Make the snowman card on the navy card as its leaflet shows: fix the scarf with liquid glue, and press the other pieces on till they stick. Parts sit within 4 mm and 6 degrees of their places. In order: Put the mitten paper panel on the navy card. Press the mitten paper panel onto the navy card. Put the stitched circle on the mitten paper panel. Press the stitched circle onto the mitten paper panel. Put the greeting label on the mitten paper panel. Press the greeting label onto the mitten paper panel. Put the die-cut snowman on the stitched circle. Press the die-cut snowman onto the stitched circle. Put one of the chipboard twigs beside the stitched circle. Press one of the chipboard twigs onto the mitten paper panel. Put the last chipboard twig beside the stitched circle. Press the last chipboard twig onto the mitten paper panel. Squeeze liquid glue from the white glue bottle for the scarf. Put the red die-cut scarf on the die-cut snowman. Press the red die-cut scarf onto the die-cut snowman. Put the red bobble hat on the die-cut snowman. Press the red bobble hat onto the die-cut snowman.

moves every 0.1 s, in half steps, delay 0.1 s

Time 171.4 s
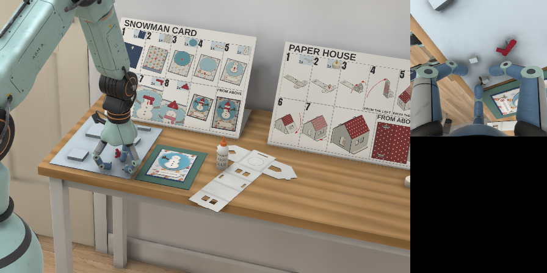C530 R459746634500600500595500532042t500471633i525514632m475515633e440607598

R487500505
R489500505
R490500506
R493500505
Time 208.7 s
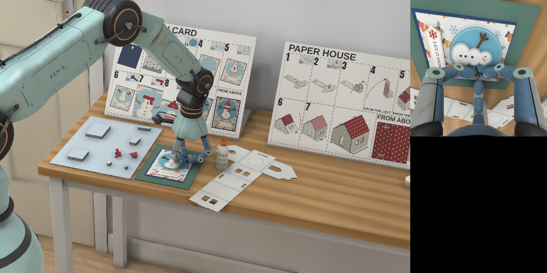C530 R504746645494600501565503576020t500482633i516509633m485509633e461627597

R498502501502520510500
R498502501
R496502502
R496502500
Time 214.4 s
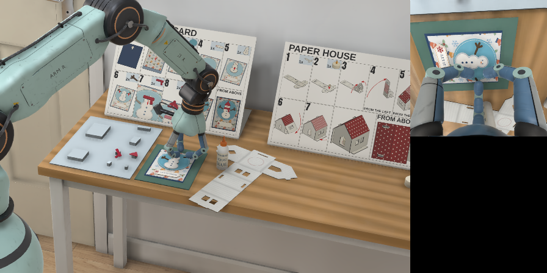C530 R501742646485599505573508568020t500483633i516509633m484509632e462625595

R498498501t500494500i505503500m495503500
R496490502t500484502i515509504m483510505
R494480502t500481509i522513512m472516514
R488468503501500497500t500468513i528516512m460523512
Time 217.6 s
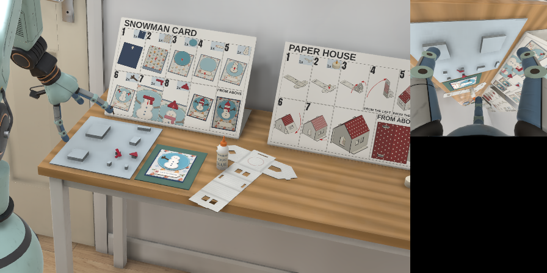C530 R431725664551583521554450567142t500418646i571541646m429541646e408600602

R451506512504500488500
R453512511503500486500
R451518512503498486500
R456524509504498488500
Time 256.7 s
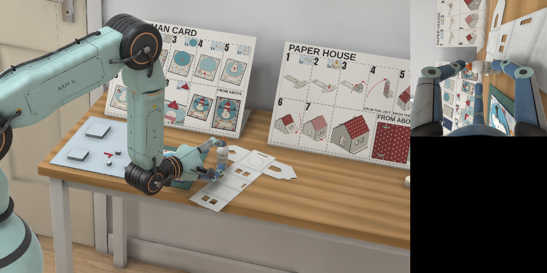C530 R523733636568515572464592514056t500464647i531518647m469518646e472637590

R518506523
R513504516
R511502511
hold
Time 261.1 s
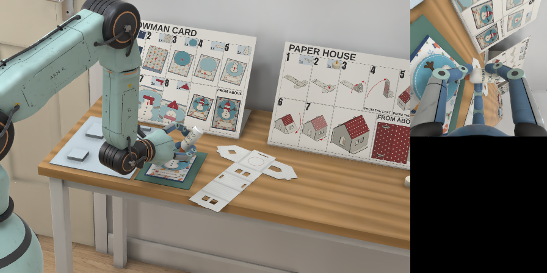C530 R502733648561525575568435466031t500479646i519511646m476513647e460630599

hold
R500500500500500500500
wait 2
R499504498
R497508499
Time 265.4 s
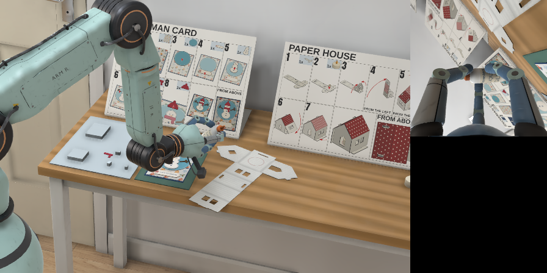C530 R523722642567518572429544555031t500480646i519511646m476514647e467626590

R517528495446488438500
R512530497459490452500
R506534498474494469500
R502534499488498486500
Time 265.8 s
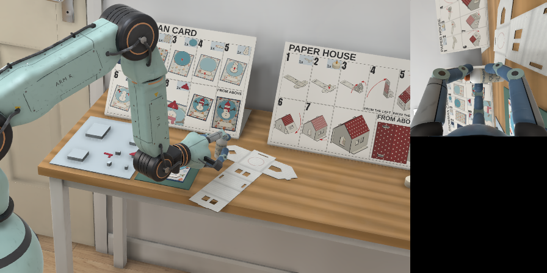C530 R527728641568516572458588520031t500480646i519511646m476514647e470632589

R500526500497500499500
R498518501505500507500
R500512500505500507500
R500506500t500502499i497500499m507495497
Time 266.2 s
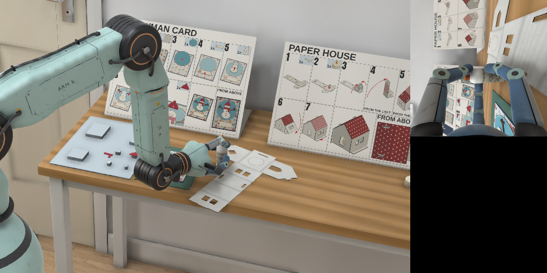C530 R528734641568516572461591516031t500480646i519511646m476514647e472638590

R500502500t500501500i499500500m502498499
Rt500499500i501501500m499501500
Rt500497500i503502500m497502500
Rt500495500i505503500m496503500
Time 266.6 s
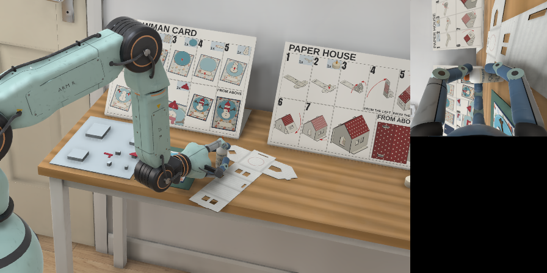C530 R528735641568517572460590517032t500478647i519511646m475514647e472639590

Rt500486499i511507500m490506499
Rt500488500m494504500
Ri507504501m498501500
hold
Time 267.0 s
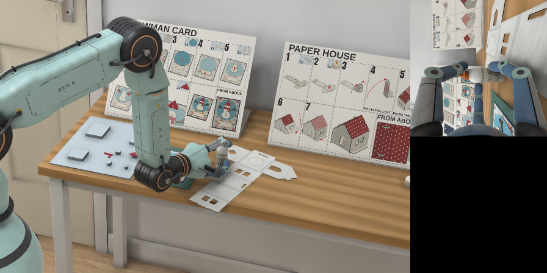C530 R528735641568517572460590517053t500467646i528516646m467519647e472639590

hold
hold
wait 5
R489496489497500503500
R477490477496500506500
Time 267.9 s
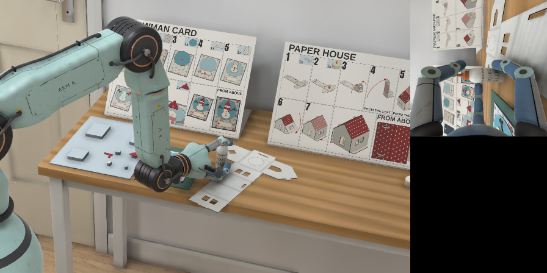C530 R528735641568517572460590517056t500464646i531518647m469518647e472638590

R465482463492502508500
R455474454492502512500
R442470464490502524500
R429470480489504537500
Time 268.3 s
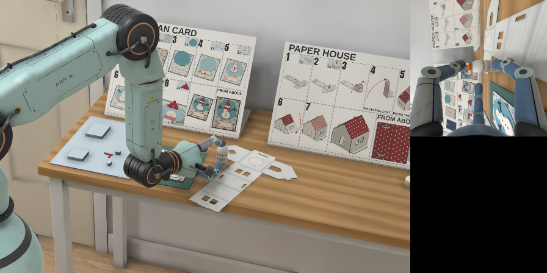C530 R520731633567524570454588513056t500464646i531518647m469518647e470629588

R422480504491506551500
R418490521490508560500t500494500i505503500m495503500
R415494529487512562500t500482500i515509500m485509500
R416496533486514560500t500472500i525515500m475514500
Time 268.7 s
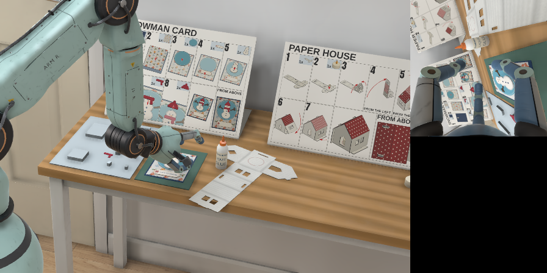C530 R503728633556551565427567511058t500463647i532518647m468518647e458609587

R415496535485518558500t500464500i531518500m469518500
R417496534481520553500t500471500i527516499m473516499
R417496534478522550500
R418496536477524549500t500493499
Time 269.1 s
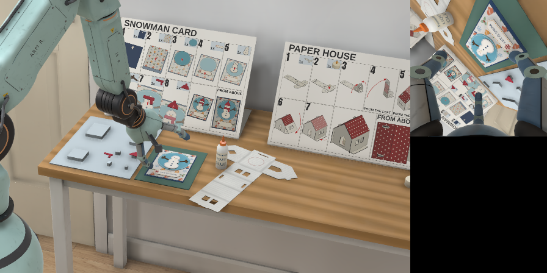C530 R484728640537577552407532517133t500424647i564537648m436537648e443597586

R418496536473526546500
R416498537469528541500
R414502538467530535500
R416506537463530531500
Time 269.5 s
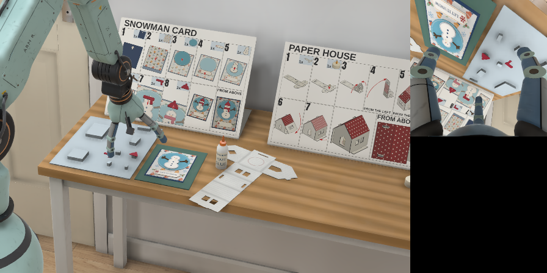C530 R466727647516594530406505533142t500418646i571541647m429541647e435594588

R438514528467528525500t500501500
R464520517473522518500
R484520509480516510500
R495514504491508504500
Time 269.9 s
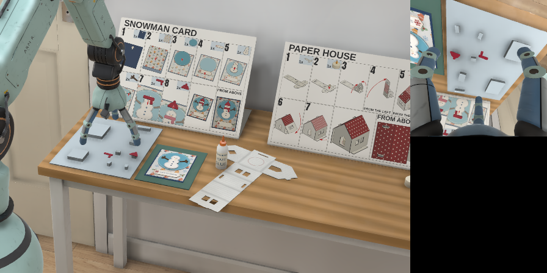C530 R452730652502600505414499552142t500418646i571541647m429541647e431601597

R498506501496502502500
R500502500
hold
hold
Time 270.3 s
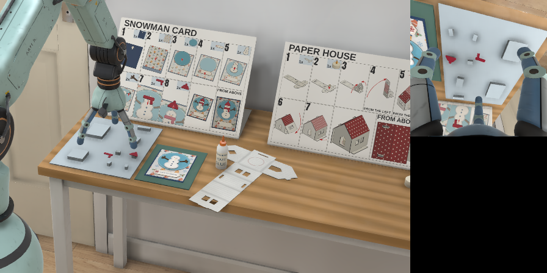C530 R451732652500600500416500555142t500418646i571541647m429541647e432603599

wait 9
R500502500t500505500i495497500m505497500
R500504500t500513500i489494500m511494500
R500504500t500512500i490494500m510494500
R500504500t500510500i491495500m509494500
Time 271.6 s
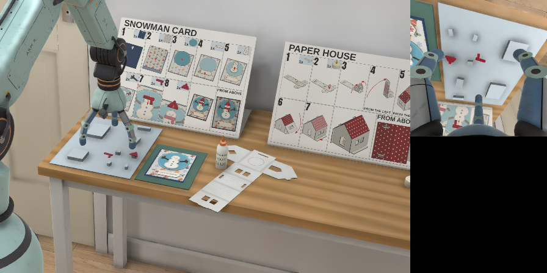C530 R451733652500600500416500555130t500427647i563537647m437537647e432604599

R500504500t500506500i491494500m509494500
R500504500t500504500i491494500m509494500
R500504500t500504500i491494500m509495500
R500504500t500506500i490495500m509495500
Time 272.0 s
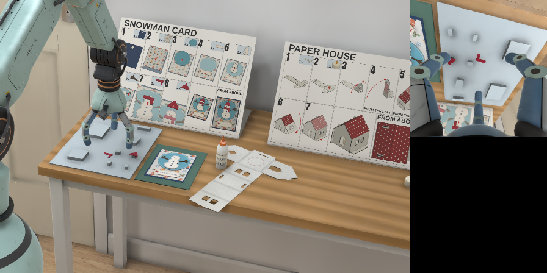C530 R451734652500600500416500555108t500436647i553530647m447530647e432604600

R500504500t500508500i490495500m510495500
R500504500t500508500i490495500m510495500
Rt500508500i490494496m510494497
R500504500t500508500i490494492m510494492
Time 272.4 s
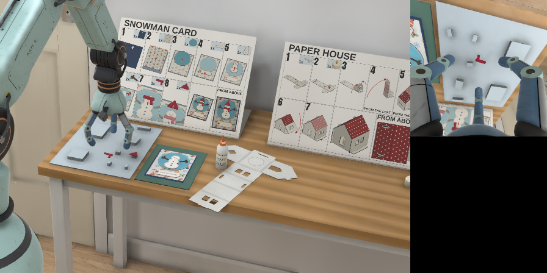C530 R451735652500600500416500555085t500445647i541524647m459524647e432605600

R500504500t500508500i490494489m510494489
R500504500t500511497i490494490m510494489
R500504500t500512492i490494493m510494493
R500504500t500512489i491495496m509495496
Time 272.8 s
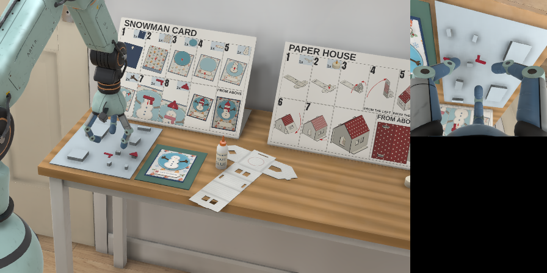C530 R451735652500600500416500555056t500456645i528516635m472516635e432605600

R500504500t500512489i492496498m508495498
R500504500t500510493m505497499
R500504500t500508497i496497500m504497500
R500504500t500506499i496497500m504498500
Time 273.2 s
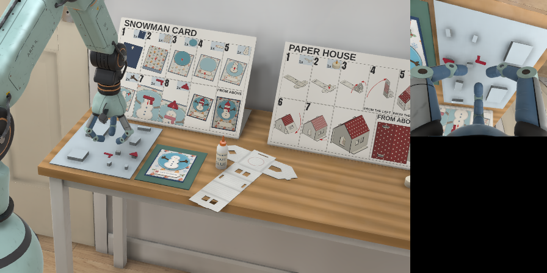C530 R451736652500600500416500555033t500471633i519511632m481511632e433606601

R500504500t500505500i496497500m504498500
R500504500t500504500
R500504500t500506500
R500504500t500505500
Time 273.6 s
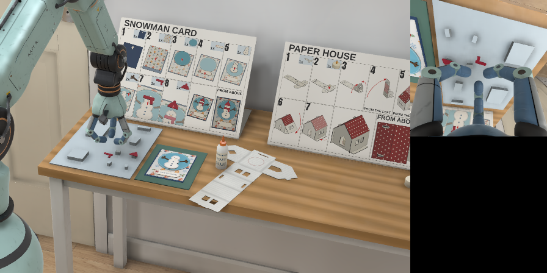C530 R451737652500600500416500555023t500477633i515508632m484509632e433606601

R500504500t500500499
R500504500t500501498i497498498m504498498
R500504500t500500499i500501500m500500501
R500504500t500503500i498499499m502499499
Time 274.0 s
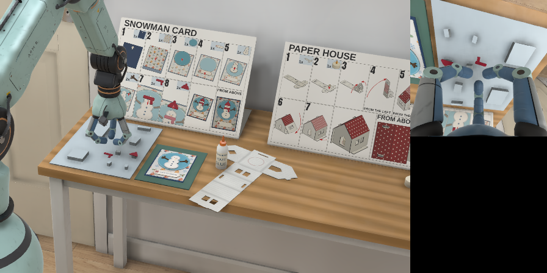C530 R451738652500600500416500555018t500480632i514508631m486508632e433607602

R500504500t500503500i498499499m502499499
R500504500
R500504500t500500501i502501501m498501501
R500504500
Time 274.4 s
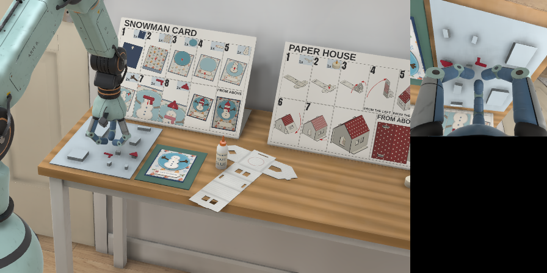C530 R451739652500600500416500555014t500483631i512507631m488507631e433607602

R500504500
R500504500
R500504500
R500504500
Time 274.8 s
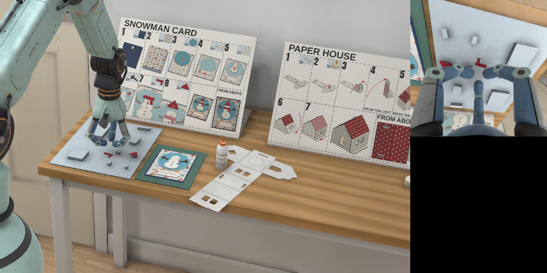C530 R451740652500600500416500555018t500483633i515508632m485509632e433608602

R500504500
R500504500
R500504500
R500504500
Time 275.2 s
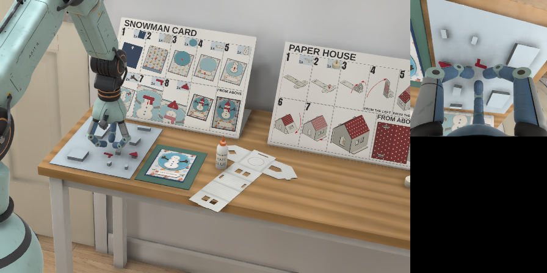C530 R451741652500600500416500555018t500483633i515508632m485509632e433609603

hold
hold
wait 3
R500512494
R500524489
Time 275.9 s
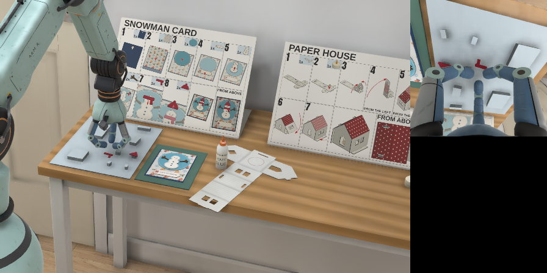C530 R451741652500600500416500555018t500483633i515508632m485509632e433609603

R500530489
R500530494
R499522498
R500512500
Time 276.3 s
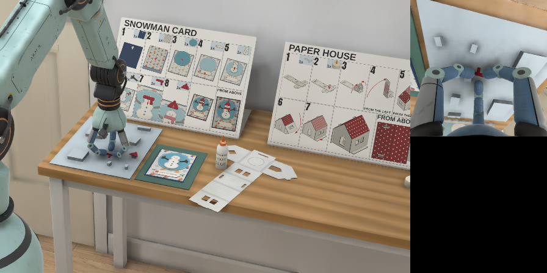C530 R451747650500600500416500555018t500483633i515508632m485509632e434612605

hold
R500506500t500500501i500500501
Rt500504501i497498501m503498501
hold
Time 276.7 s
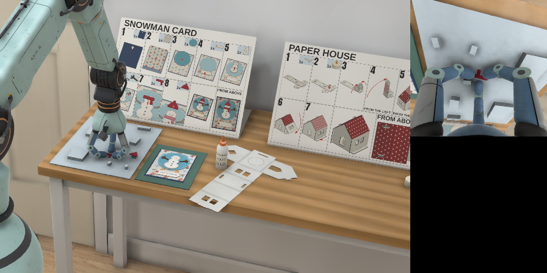C530 R451748650500600500416500555018t500483632i514508632m485509632e435613605

Rt500504501i496498501m504498501
Rt500504501i496498501m504498501
Rt500504501i496498501m504498501
Rt500499500i499500500m500499500
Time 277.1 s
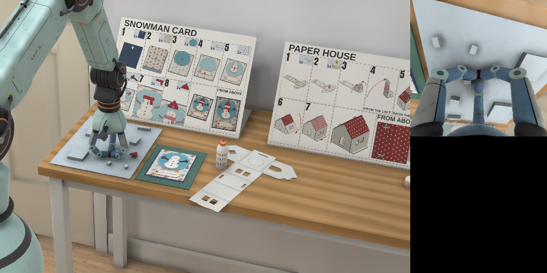C530 R451748650500600500416500555008t500489633i511506633m489506633e435613605

Rt500501498i497498497m503498497
Ri496498496m504498496
R499504498
R499500498i496498498m504498498
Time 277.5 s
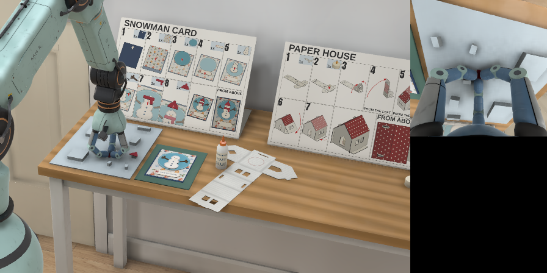C530 R451748650500600500416500555008t500488632i511506632m489506632e435613605

R500498500
hold
hold
hold
R500492500
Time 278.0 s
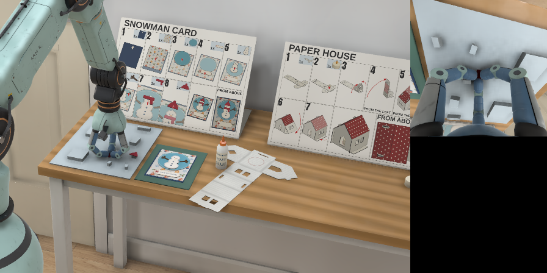C530 R451748650500600500416500555008t500488632i511505632m489506632e435613605

R502482499
R516470498
R533464497500498500500
R557476496500496500500i496499498m504499498
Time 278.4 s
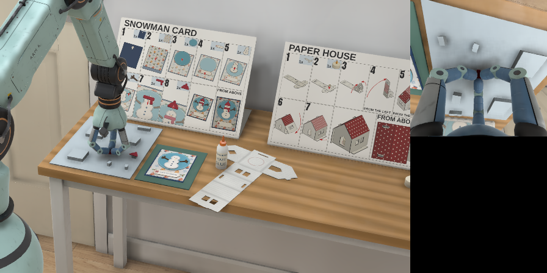C530 R453744650500600500416500555008t500488632i511505632m489506632e435610603

R576492495500494500500
R584502493500492500500
R586504493500494500500
R586504495500494500500
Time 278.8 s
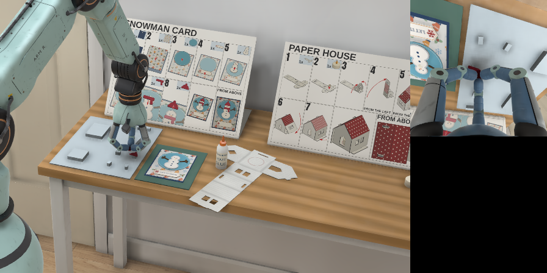C530 R468741649500600500414500551008t500488632i511506632m490506632e441611600

R584504493500494500500
R586504493499494498500
R582504494501494497500
R565510495500494500500
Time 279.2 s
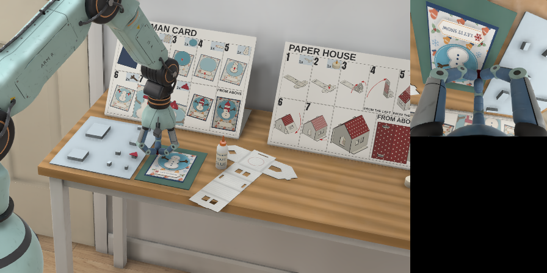C530 R486742647499600500412500547008t500488632i511506632m490506632e451617599

R542512496500496500500
R523512499
R506510500
hold
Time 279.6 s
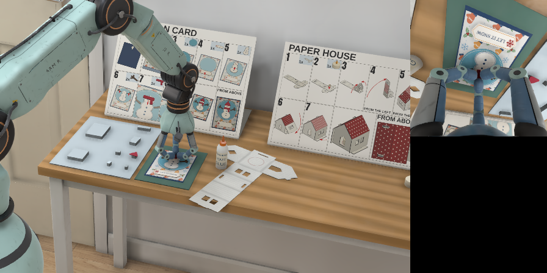C530 R497744646499600500410499544008t500488632i511506632m490506632e456622598

hold
hold
hold
hold
R503504501500504500500
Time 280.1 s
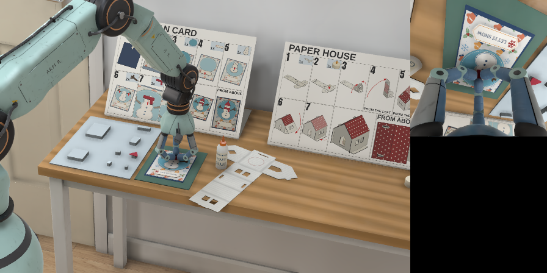C530 R497745646500600500410500544008t500488632i511506632m490506632e456622598

R503506501500510500500
R502508499500512500500
R502508499500514500500
R500508500500510500500t500501500
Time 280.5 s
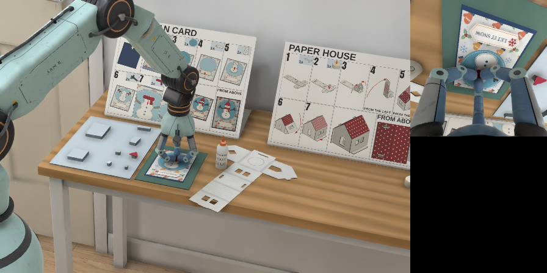C530 R497746646499600500414500551008t500488632i511506632m490506632e456623598

R500506500i496500498m503499498
R500504500500502500500t500501500i499500500m501500500
Rt500499500i501501500m499501500
Rt500496500i503502500m497502500
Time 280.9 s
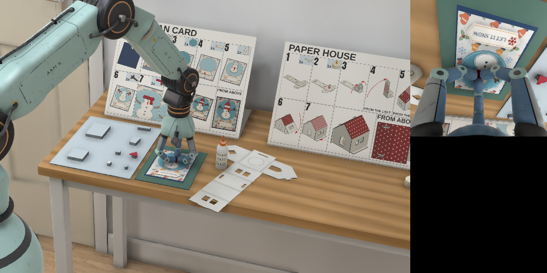C530 R497747646500600500416500554008t500489632i511506632m490506632e457624598

hold
Rt500497500
Ri502501501m498501501
Rt500499500i502501501m498501501
hold
R500500500i502501501m498501501
R500498500i502501501
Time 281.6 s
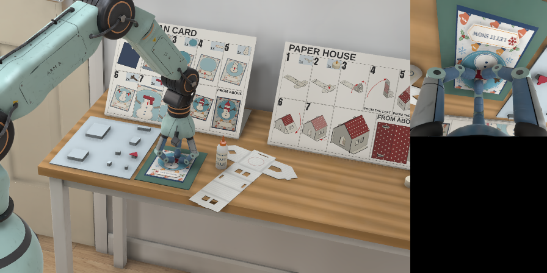C530 R497747646499600500416500554014t500485632i513507632m487508632e457624599

R500496500i502501501
R500494500i501500500
R500494500i499500500
R500496500i499500500
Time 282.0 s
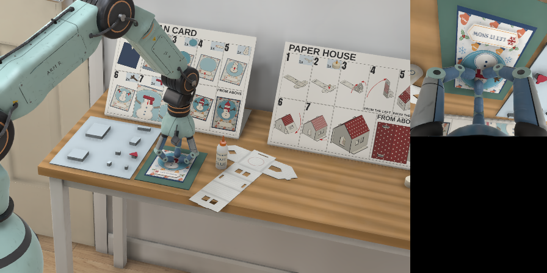C530 R497746646499600500416500554017t500484632i515508633m486508633e456623598

Rt500499501
R500498500
hold
hold
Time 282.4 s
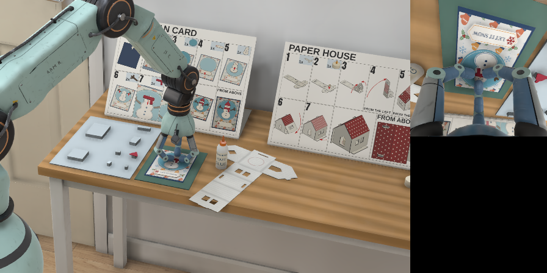C530 R497745646500600500416500554017t500484633i514508633m486508633e456623598

hold
R498500494487500501500
R495500489477500501500
R495498487480500499500
R495498487488500498500
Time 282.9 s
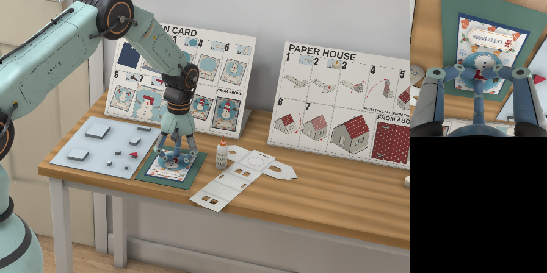C530 R497745645499600491416504554017t500484633i514508633m486508633e456625600

R496502491
R498508496498500501500
R498510501
R498510501
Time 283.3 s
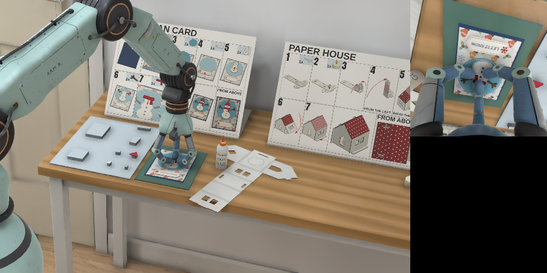C530 R496746643499599486416507554017t500484633i514508633m486508632e455626600

R499510498
R498510496m499501502
R498510496
Rm498501503
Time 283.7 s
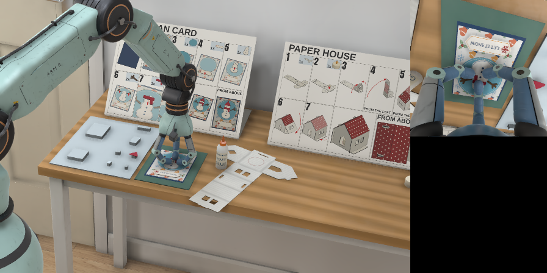C530 R496747643499599487416507554016t500484633i514508633m487507630e456627601

Rm498502504
hold
Rm497502505
hold
Rm496503506
hold
R498508496
R498500496m495504506
R498486496
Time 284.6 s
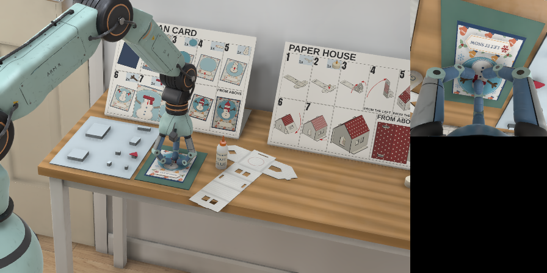C530 R496746643499599487416507554016t500483633i514508633m487507631e456626601

R497472499m495504505
R496460502m498501501
R491458504m502498497
R483460505m503498496
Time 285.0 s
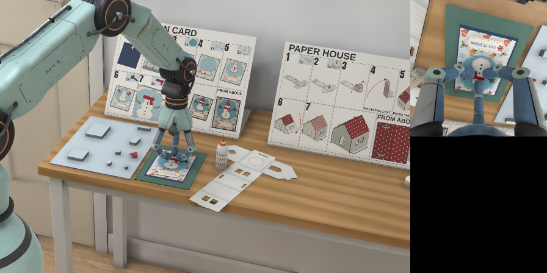C530 R495741643499599486416507554020t500483633i514508633m483511637e454622599

R476472505
R475482508
R483492507
hold
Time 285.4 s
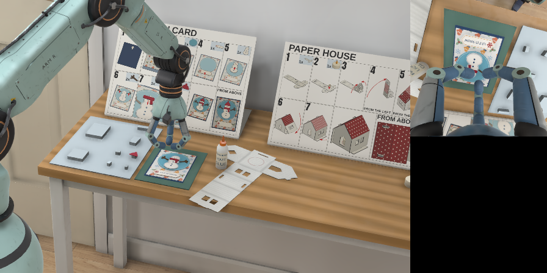C530 R491734644499599486416507554017t500483633i514508633m485509633e451617599

hold
hold
Rt500498502i502501502m498501502
Rt500484511i514508511m486508511
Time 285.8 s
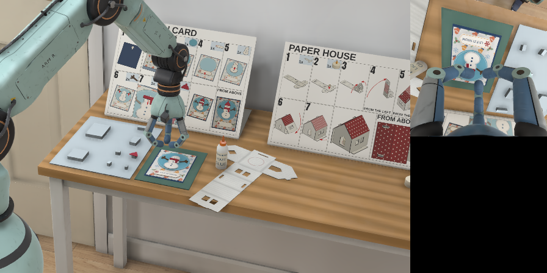C530 R490734644499599486416507554018t500483633i514508633m485509633e451617599

Rt500462517i535520517m466520517
Rt500444511i545526512m456525512
Rt500453503i540523504m460523503
Rt500471497i527516497m473515497
